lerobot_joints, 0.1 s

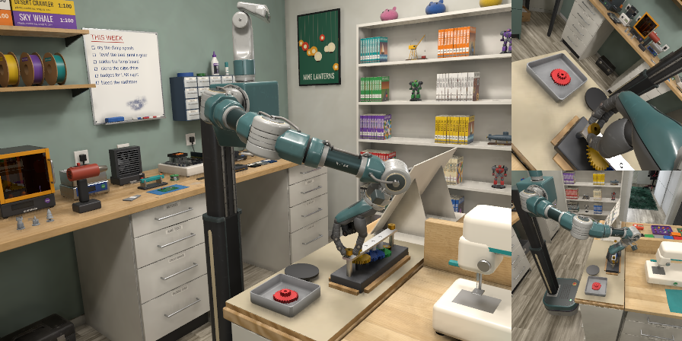R joints 78 29 -99 55 100 -108 -163, 544 -229 117, 0 0 -100, -98 -17 0, 13, tips 15 33 124, 24 60 125, 6 62 125, -10 43 56, -22 41 51. Torso joints 838. Base. Camera 990 -1192 550, -60 78 -20, 80 60 -5
{"j1.pos": 78.1, "j2.pos": 28.9, "j3.pos": -98.8, "j4.pos": 54.7, "j5.pos": 99.9, "j6.pos": -107.8, "j7.pos": -163.2, "grip.pos": 14, "thumb_x.pos": 14.7, "thumb_y.pos": 33.1, "thumb_z.pos": 123.9, "index_x.pos": 24.1, "index_y.pos": 60.4, "index_z.pos": 125.1, "middle_x.pos": 5.8, "middle_y.pos": 62.0, "middle_z.pos": 125.5, "ring_x.pos": -10.0, "ring_y.pos": 42.7, "ring_z.pos": 56.1, "little_x.pos": -21.7, "little_y.pos": 41.4, "little_z.pos": 51.0, "t1.pos": 838.5, "forward.pos": 0.0, "left.pos": 0.0, "turn_left.pos": 0.0}

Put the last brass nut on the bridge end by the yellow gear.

{"j1.pos": 76.6, "j2.pos": 31.0, "j3.pos": -95.2, "j4.pos": 50.7, "j5.pos": 108.3, "j6.pos": -105.0, "j7.pos": -147.2, "grip.pos": 0, "thumb_x.pos": 17.7, "thumb_y.pos": 50.1, "thumb_z.pos": 117.9, "index_x.pos": 22.1, "index_y.pos": 51.4, "index_z.pos": 122.1, "middle_x.pos": 5.8, "middle_y.pos": 53.5, "middle_z.pos": 121.5, "ring_x.pos": -10.3, "ring_y.pos": 42.5, "ring_z.pos": 56.1, "little_x.pos": -21.3, "little_y.pos": 41.4, "little_z.pos": 51.0, "t1.pos": 836.0, "forward.pos": 0.0, "left.pos": 0.1, "turn_left.pos": 0.0}
